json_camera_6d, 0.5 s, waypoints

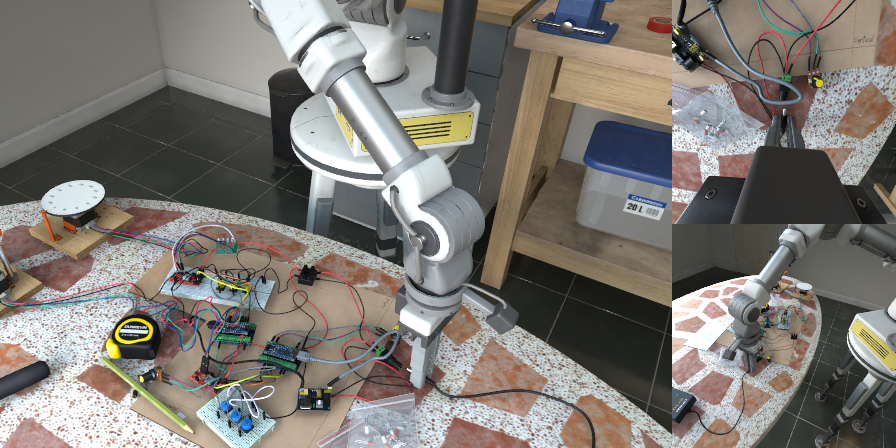R 111 192 750, -1 79 62, 62 -48 62, 8. Camera 625, 1 -79 -62
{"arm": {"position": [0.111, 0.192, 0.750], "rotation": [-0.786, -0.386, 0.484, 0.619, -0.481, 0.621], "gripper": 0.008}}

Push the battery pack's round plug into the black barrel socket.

{"arm": {"position": [0.103, 0.193, 0.749], "rotation": [-0.785, -0.388, 0.482, 0.619, -0.482, 0.620], "gripper": 0.000}}
